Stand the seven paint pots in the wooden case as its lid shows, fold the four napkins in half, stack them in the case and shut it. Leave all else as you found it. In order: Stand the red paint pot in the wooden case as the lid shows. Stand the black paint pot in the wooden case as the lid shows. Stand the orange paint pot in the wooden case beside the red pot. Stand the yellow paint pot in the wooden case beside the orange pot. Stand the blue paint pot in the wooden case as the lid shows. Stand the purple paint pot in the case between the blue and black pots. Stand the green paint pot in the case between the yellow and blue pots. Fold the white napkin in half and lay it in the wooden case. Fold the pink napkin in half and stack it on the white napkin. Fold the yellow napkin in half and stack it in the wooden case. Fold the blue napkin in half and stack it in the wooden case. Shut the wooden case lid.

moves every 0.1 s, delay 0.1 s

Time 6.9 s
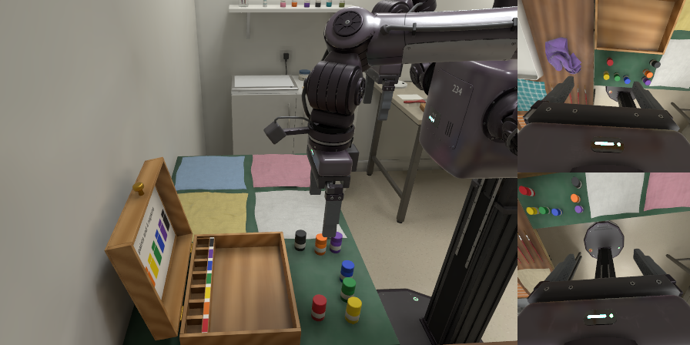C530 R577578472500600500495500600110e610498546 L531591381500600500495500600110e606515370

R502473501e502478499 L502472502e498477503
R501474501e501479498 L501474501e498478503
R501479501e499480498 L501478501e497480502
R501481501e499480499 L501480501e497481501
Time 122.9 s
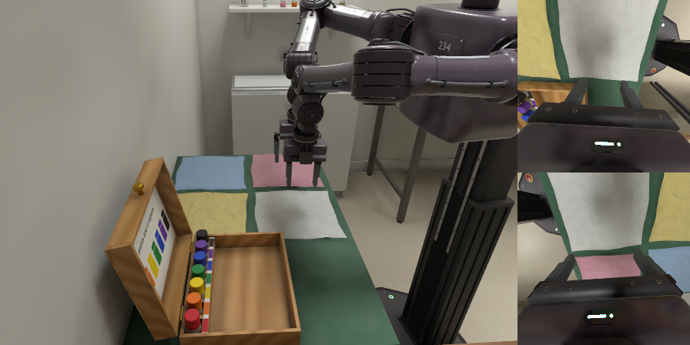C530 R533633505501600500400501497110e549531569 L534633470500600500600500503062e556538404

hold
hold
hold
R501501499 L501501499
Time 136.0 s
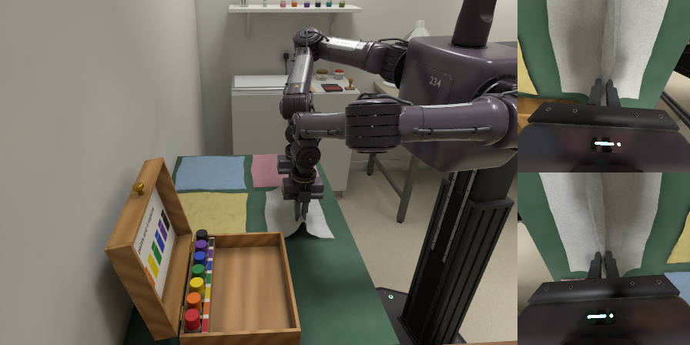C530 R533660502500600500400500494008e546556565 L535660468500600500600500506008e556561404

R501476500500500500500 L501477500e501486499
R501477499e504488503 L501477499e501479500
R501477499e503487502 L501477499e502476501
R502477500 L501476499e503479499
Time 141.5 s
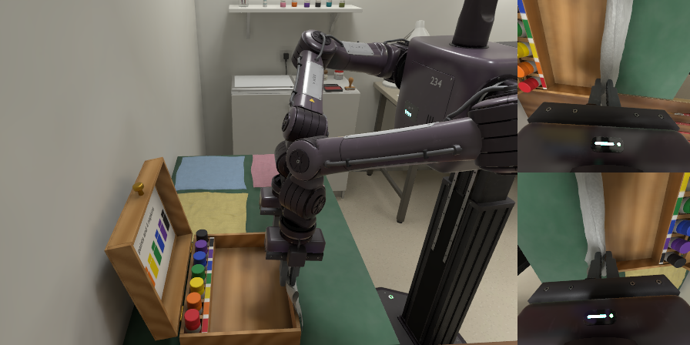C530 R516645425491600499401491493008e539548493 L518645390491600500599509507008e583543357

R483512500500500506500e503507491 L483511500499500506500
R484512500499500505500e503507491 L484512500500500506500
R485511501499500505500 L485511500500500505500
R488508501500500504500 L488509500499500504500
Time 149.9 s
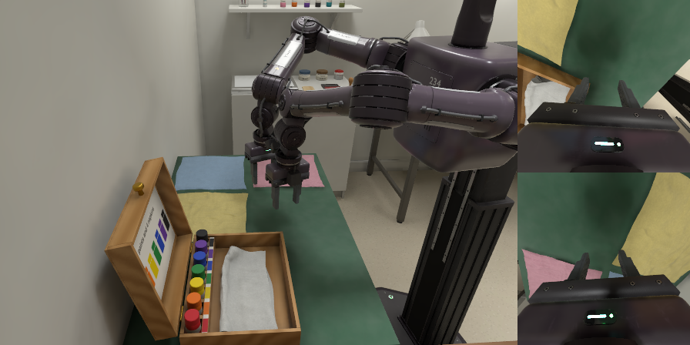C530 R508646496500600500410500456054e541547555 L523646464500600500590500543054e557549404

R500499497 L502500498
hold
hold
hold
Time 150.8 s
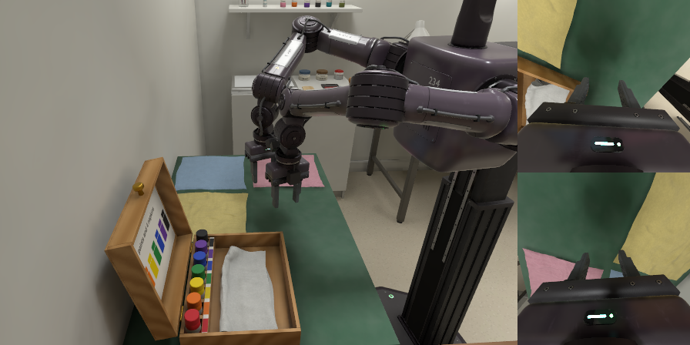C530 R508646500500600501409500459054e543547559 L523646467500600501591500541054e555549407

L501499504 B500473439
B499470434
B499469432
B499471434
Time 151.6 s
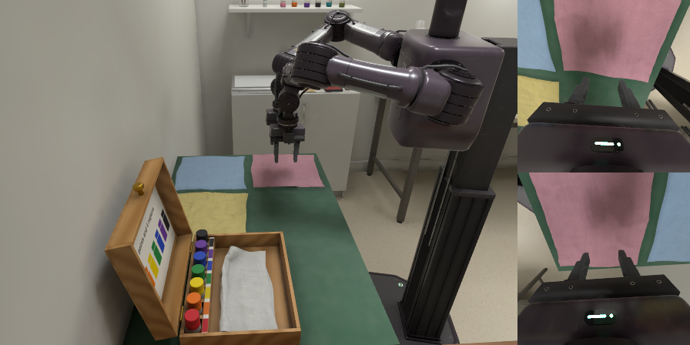C530 R526646567500600500400500493054e578546609 L528646532500600500600500506054e536549462

hold
hold
hold
hold
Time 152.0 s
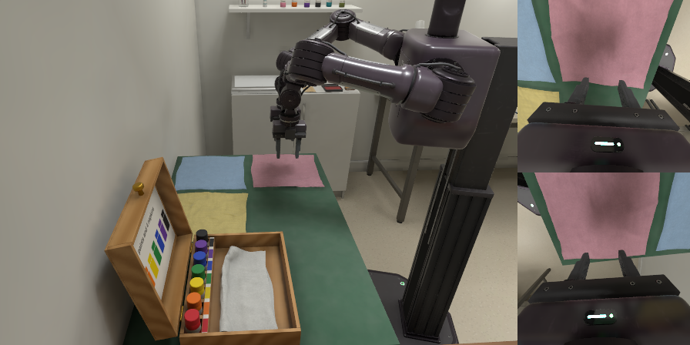C530 R528646571500600500400500496054e582546612 L529646536500600500600500503054e535549467

hold
hold
hold
hold
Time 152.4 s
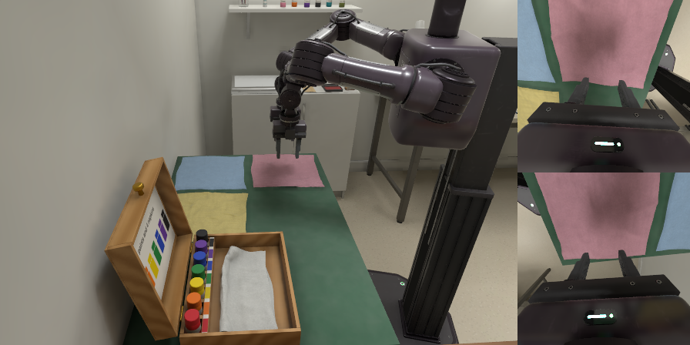C530 R528646572500600500400500496054e582547613 L529646537500600500600500503054e535549468

hold
hold
R502506501 L501506498
R502514504 L502514496
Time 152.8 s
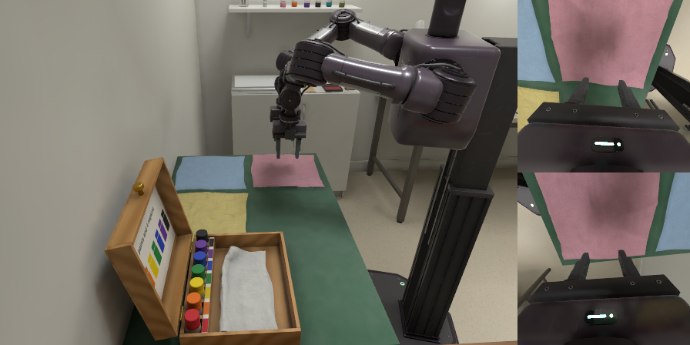C530 R528646572500600500400500496054e582547612 L529646536500600500600500503054e535549467

R502521505 L502521494
R502525506500501500500 L501525493
R502527506 L501527492500501500500
R502526506 L501526493
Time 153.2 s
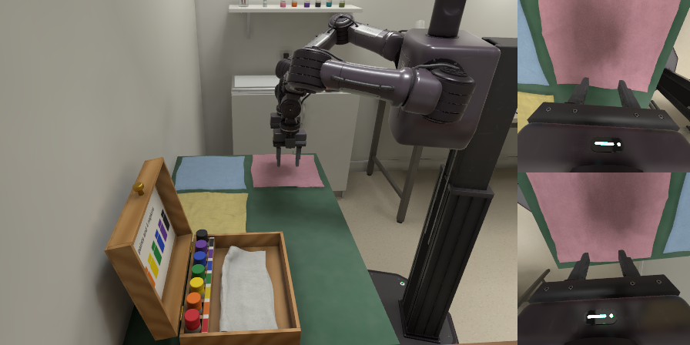C530 R528655574500600500400500497054e581551613 L530655534500600500600500503054e535554467

R502522505 L501522494
R502517504 L502517495
R501512502 L501513496
R501510499 L501510498
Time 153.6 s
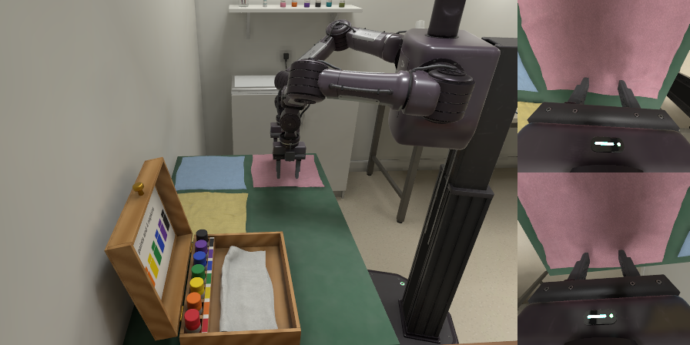C530 R529665577500600500400500497054e581556613 L530665532500600500600500502054e534560467

R501508499e494503495 L501509499e501503505
R501508499 L501508499
hold
R501501499 L501501499
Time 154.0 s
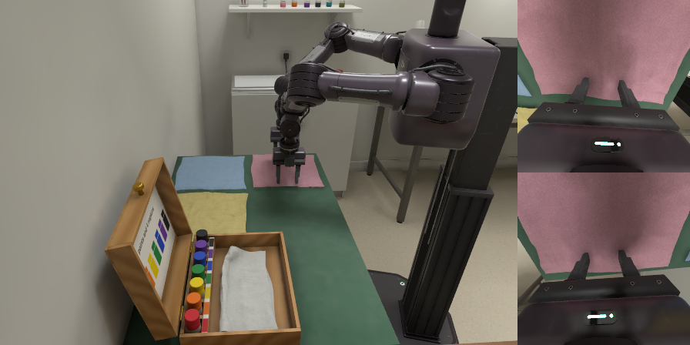C530 R529669577500600500400500497054e579558612 L530669532500600500600500503054e534561468

hold
hold
R501501499500501500492 L501501499500500500492
hold
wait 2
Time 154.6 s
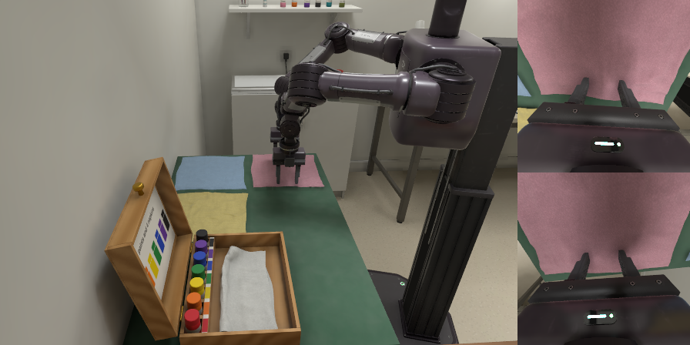C530 R529669577500600500400500498054e579558612 L530669532500600500600500503054e534562468

hold
R501501499500500500492 L501501499500500500492
hold
R501501499500500500492 L501501499500500500492
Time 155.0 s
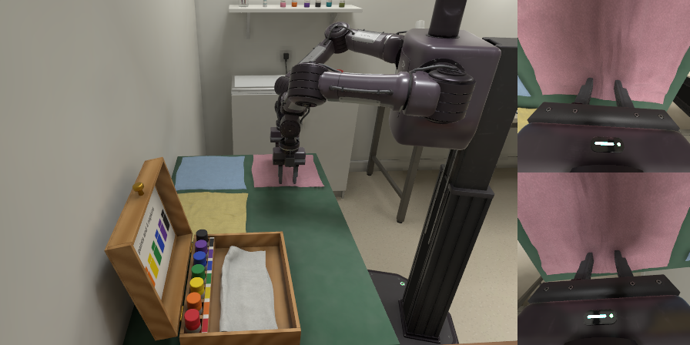C530 R529669577500600500400500498039e579558612 L530669532500600500600500502039e535562468

hold
R502501499500500500492 L501501499500500500492
hold
R501501499500500500492 L501501499500500500492
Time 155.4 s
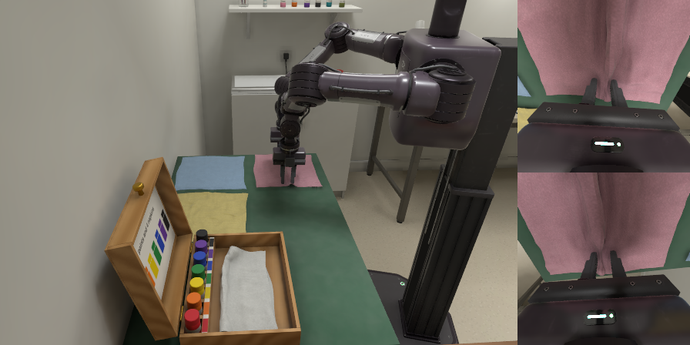C530 R529669577500600500400500498024e580558612 L530669532500600500600500503024e535562468

hold
R501501500500500500493 L500501499500500500493
hold
R501501500501500500497 L500501499500500501497
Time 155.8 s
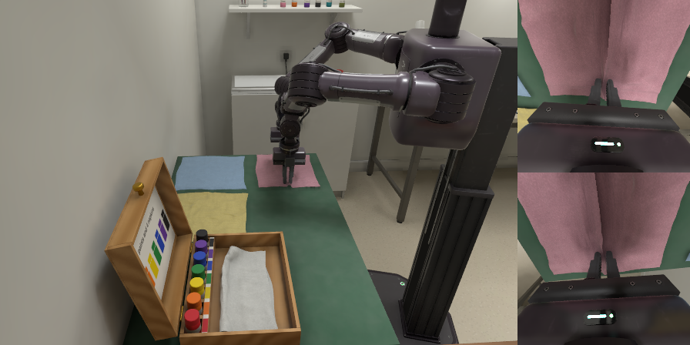C530 R529669577500600500400500498009e580558612 L530669532500600500600500503009e535562468

hold
R501501500500500500497 L501501498500500500497
hold
hold
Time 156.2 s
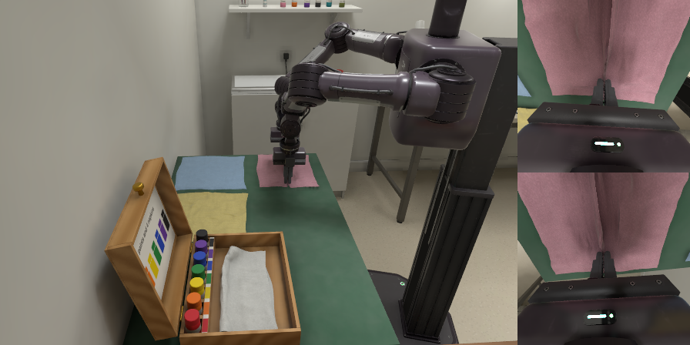C530 R529669577500600500400500497002e580558612 L530669532500600500600500503002e535562469

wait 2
R501497500 L500497498
R501491500 L500491498
R501483499 L501483498
R502476499 L502477498
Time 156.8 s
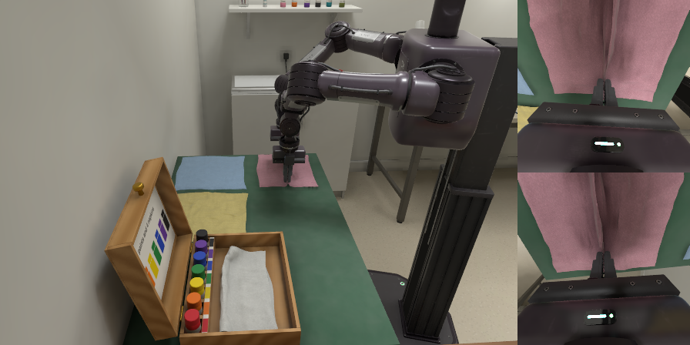C530 R529667577500600500400500498002e580557613 L530667532500600500600500503002e534561468

R501473499 L501474498
R501473499 L501473498
R501473499 L501473499
R500472500e502486499 L501473499
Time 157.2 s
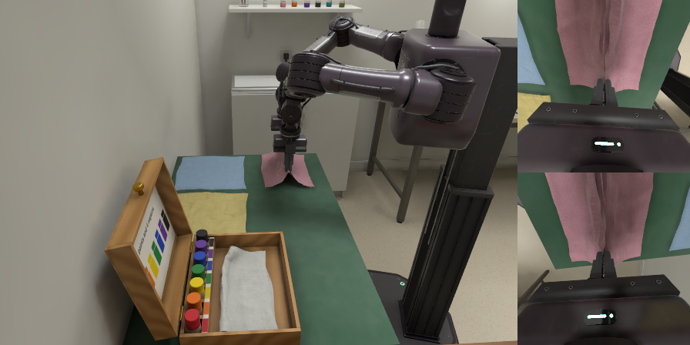C530 R529656577500600500400500498002e583552614 L530656532500600500600500503002e534555465

R501472500e503484499 L501472499
R501473499e503487499 L501472498
R501473498 L501473498e502484497
R501473498 L501474498e503483498
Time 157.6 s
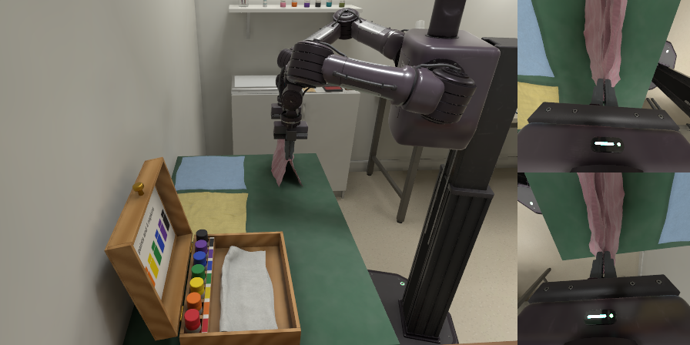C530 R529644577500600500400500498002e586546615 L530644532500600500600500503002e534548463

R501476496 L500477495500501500500e504480496
R501480490500501500500 L499480490e504480492
R501485481501503500500 L497485481500502500500e501485484
R502490471501505499500 L496490471500505500500e499490476
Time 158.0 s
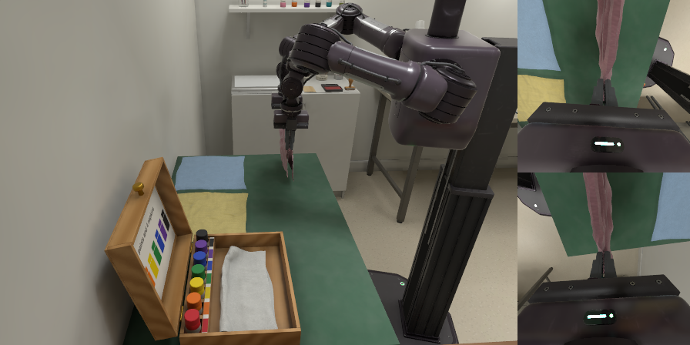C530 R529634574499600500400499499002e587542615 L529634529500600500600500501002e536539460

R503493462500506500500e483490482 L494493462500506500500e499492468
R503494456500506500500e481489479 L493494457500506500500e500493464
R504494455500506500500e479494478 L493495455500507500500e502494462
R504495455500507500500 L493495456500507500500
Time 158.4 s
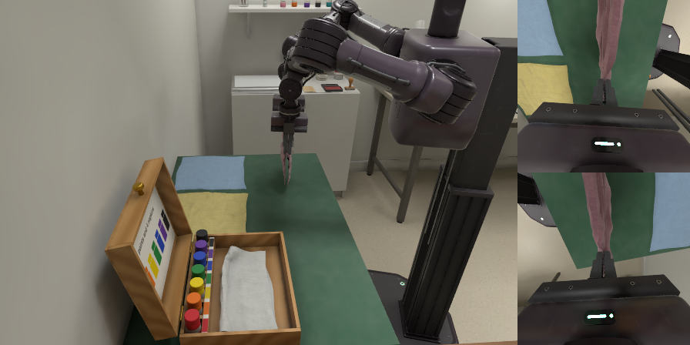C530 R530631557500600500400500508002e581537608 L527631513500600501600501492002e536535446

R504496455500507500500e479495473 L493496456499507500500
R503496455500507500500e480490469 L493496457499507500500
R502497455500507500500e481494470 L493497457500507500500
R503499455499507500500e481500469 L493499457500506500500
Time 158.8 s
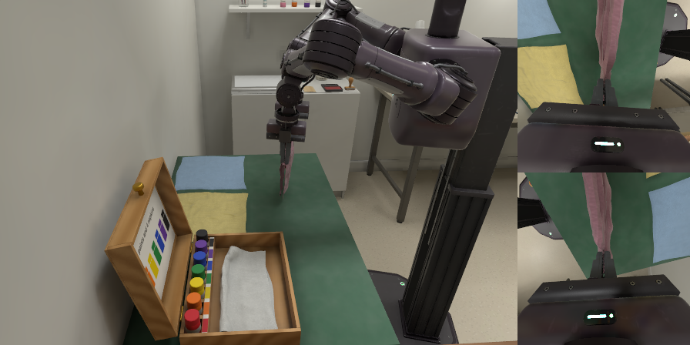C530 R531630538500600501402500518002e572535596 L523630494500600500598500482002e539533428

R503500455499506500500 L492500458499506500500
R502499456500506500500 L492499459499507500500
R502499460500506500500 L493499461499507500500
R503500463500506500500 L494499465500506500500
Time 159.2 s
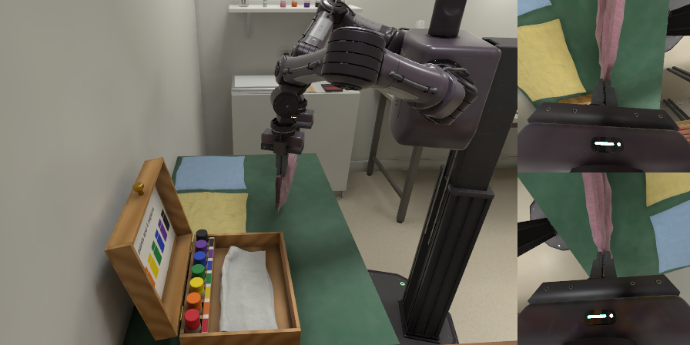C530 R532630518500600500404500528002e564535582 L520630475500600500596500472002e545534412

R502500469500505501500e493497471 L495499471500504500500
R502499475500504501500e497491474 L497499476499503500500
R502499483499503500500e498495482 L498499484499503501500
R502499490499502500500 L499499490
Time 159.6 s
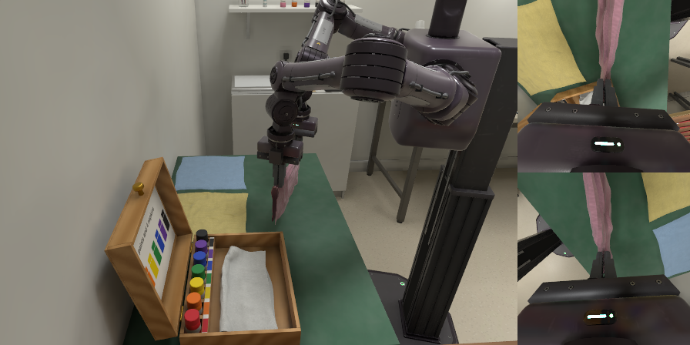C530 R533630504500600501406500534002e561534569 L518630462500600500594500466002e551536402

R501499496 L499499496
R501499499 L500499499
L501499500500501500500
hold
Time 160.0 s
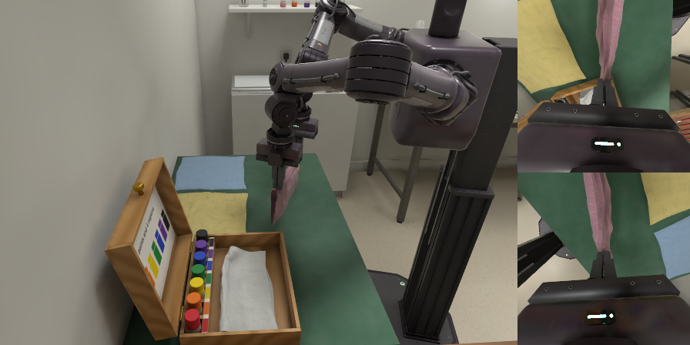C530 R533630502500600500407500536002e561534567 L517630460500600500593500465002e552536400

hold
hold
hold
R501500502 L501499502
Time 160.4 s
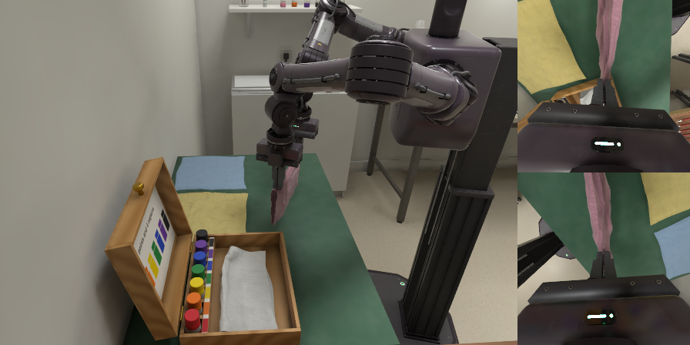C530 R533630502500600500407500536002e561534567 L517630460500600500593500464002e553536400

R501500503
L501499502
hold
hold
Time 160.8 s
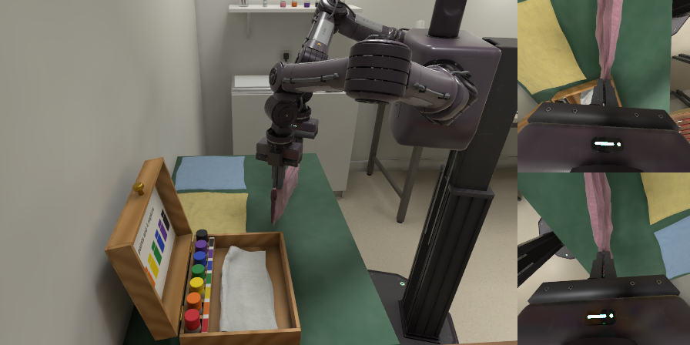C530 R533630503500600500407500536002e561534567 L517630461500600500593500464002e552536400

hold
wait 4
B500502504
B500507516
B499514533
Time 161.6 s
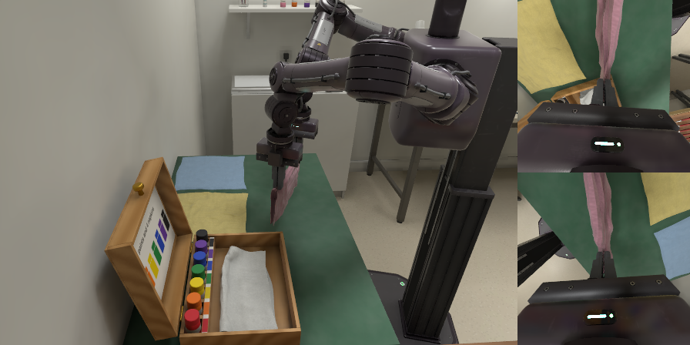C530 R533630502500600500406500535002e560534567 L517630460500600500594500465002e553536400

B499521548
B498527558
B498530565
B498531568
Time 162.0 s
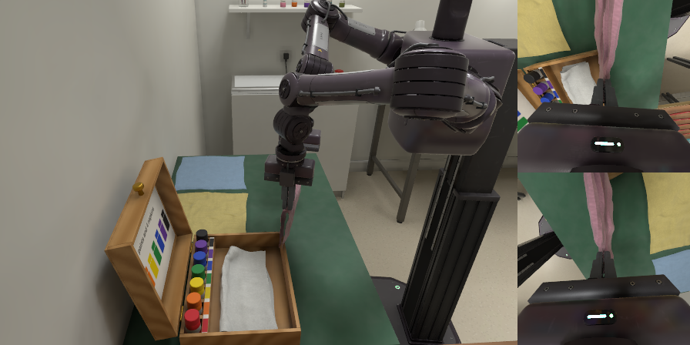C530 R532630476500600500402500520002e551534548 L523630432500600500598500480002e565536381

B498530567
B498527562
B498522553
R501499504500500500500 B499517540
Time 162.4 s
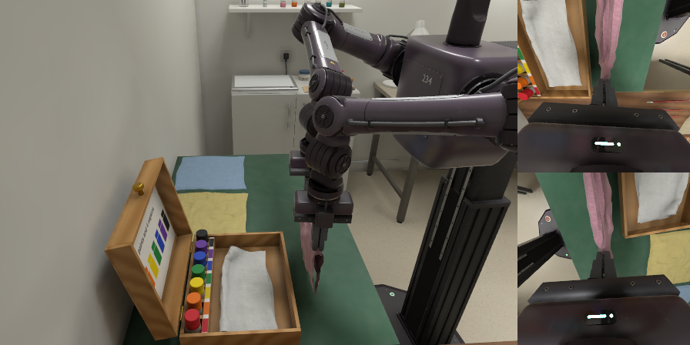C530 R537630443500600500400500500002e541534516 L537630398500600501600500499002e589536356

B499511524
R500500503 B500504509
hold
hold
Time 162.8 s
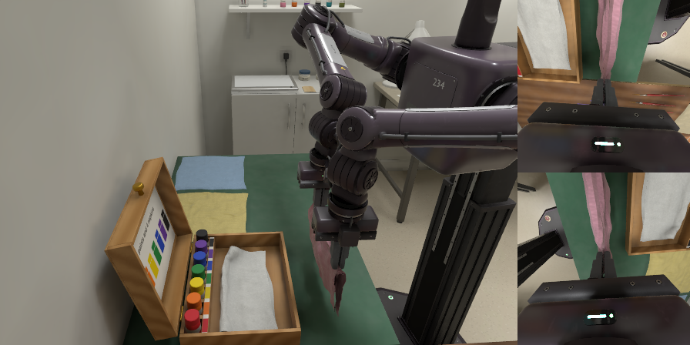C530 R541630433500600500400500494002e539534503 L543630388500600500600500505002e600536348

hold
L502500498500499500500
hold
hold
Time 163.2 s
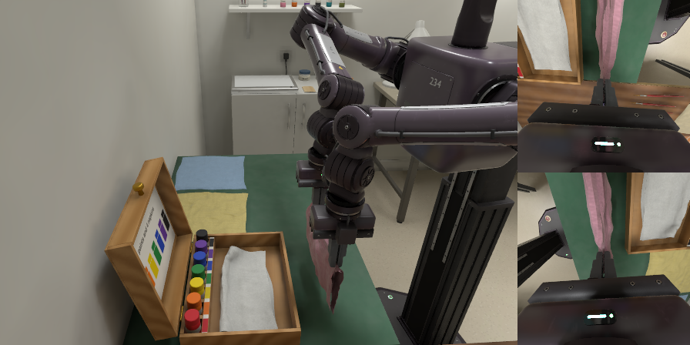C530 R540630434500600500400500494002e539534503 L543630389500600500600500506002e600536348

hold
hold
hold
hold
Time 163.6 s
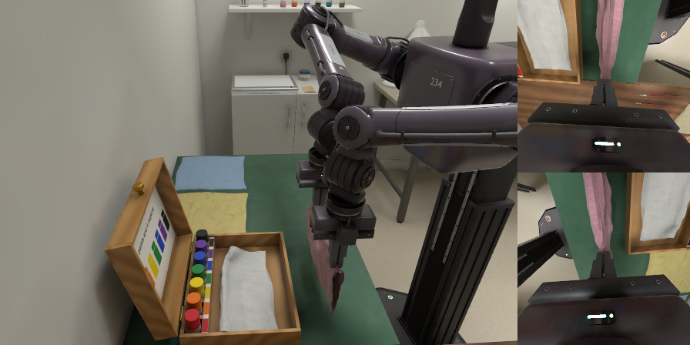C530 R540630434500600500400500494002e539534503 L543630389500600500600500506002e600536348

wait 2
R501499501
hold
R500500501 L500500501
R497503501 L497503500
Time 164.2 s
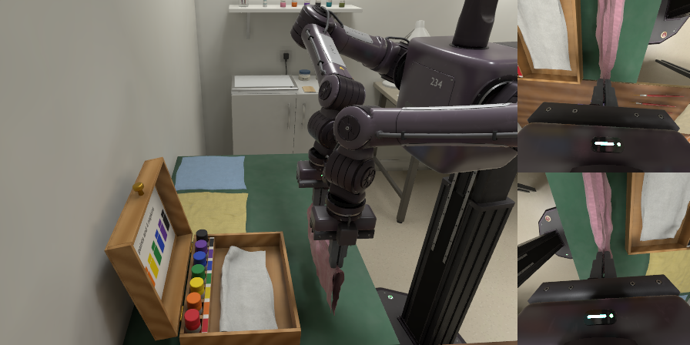C530 R540630433500600500400500494002e539534503 L543630389500600500600500506002e600536348

R493506501 L493506500
R487510500 L488510500
R483513500 L484512499
R480512500 L480512499499500501500
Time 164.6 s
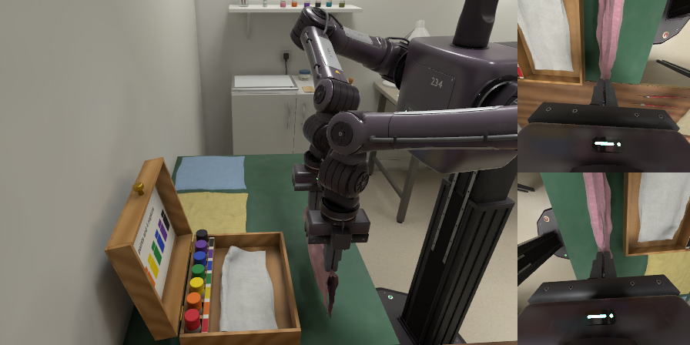C530 R537633433500600500400500494002e539536502 L539633388500600500600500506002e597537349

R477510501500500502500 L478509500
R476506501499500503500 L477506500500500503500
R475503501499500503500 L475503500500500504500
R475502500500500504500 L475502499499500504500
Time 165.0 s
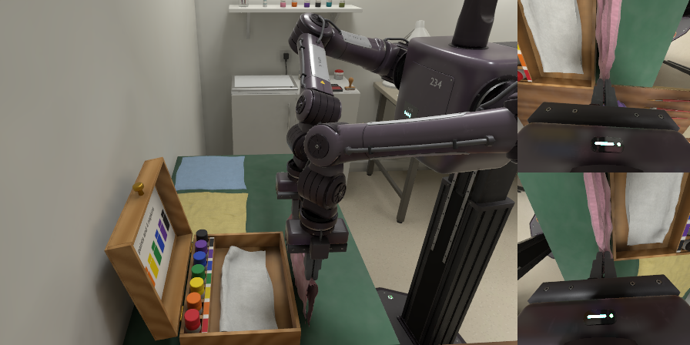C530 R527637432498600500400498494002e538539501 L529637387498600500600502506002e590539353

R475503500500500504500 L475502500499500503500
R476505500500500504500e502503491 L475504499500499504500e486510508
R476506501500500504500e502503491 L477506499500500504500e488512506
R478507500500499505500 L478507500500500505500
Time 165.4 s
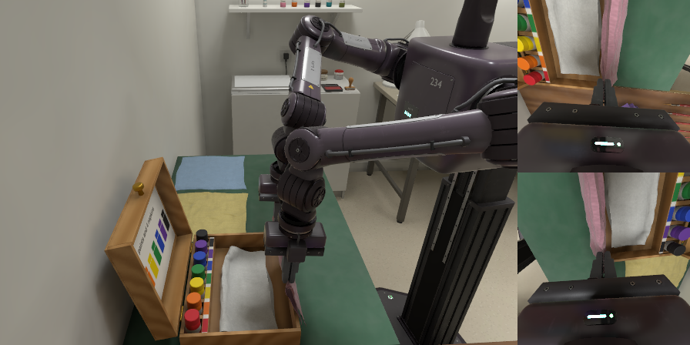C530 R515639432493600500400493494002e538540499 L518639387493600499600507506002e584541356

R479509501500500505500 L479508500499500505500
R479509501499500505500 L479509500499500505500
R479510501499500505500 L479510500499500505500
R481511501500500505500 L481510500500500505500
